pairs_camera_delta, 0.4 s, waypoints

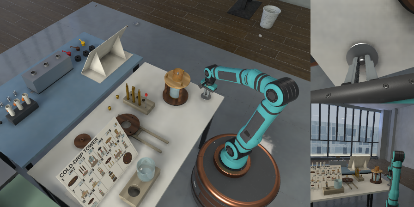R 376 -66 1814, -2 66 75, -74 -51 43, 15. Base. Camera 1340, 2 -66 -75

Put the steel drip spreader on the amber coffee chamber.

position x=-11 y=-95 z=-108 grip=-8
